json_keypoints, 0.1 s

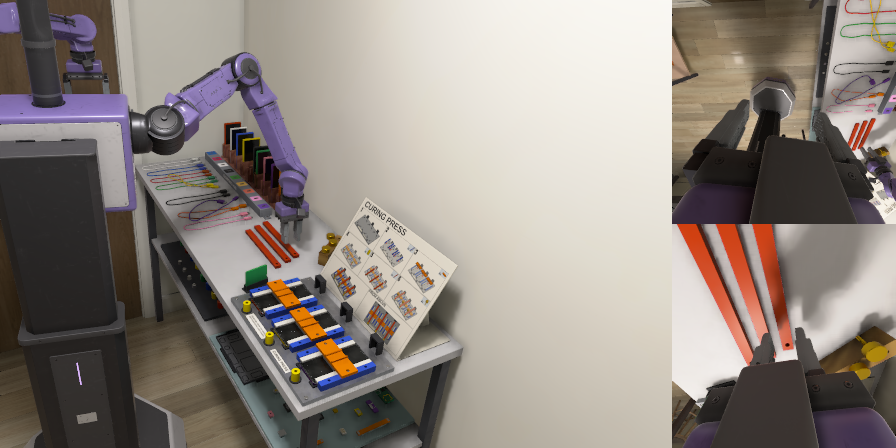R 153 -612 39, 0 -1 -100, 21 -98 1, 33. L 515 -45 374, 0 0 -100, 0 -100 0, 94. Base. Camera -1299 -196 923, 82 -32 -48, -32 -94 9
{"right": {"points": [152.4, -611.1, 159.3, 147.0, -586.4, 39.1, 158.2, -637.8, 39.6]}, "left": {"points": [515.0, -45.3, 494.0, 515.0, -102.4, 374.1, 515.1, 11.6, 374.0]}, "base": [0.0, 0.0, 0.000]}

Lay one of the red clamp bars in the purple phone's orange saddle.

{"right": {"points": [152.3, -611.2, 154.2, 146.9, -586.5, 34.0, 158.1, -637.9, 34.4]}, "left": {"points": [514.8, -45.7, 493.9, 514.8, -102.7, 373.9, 514.9, 11.3, 373.9]}, "base": [-0.1, 0.0, 0.000]}
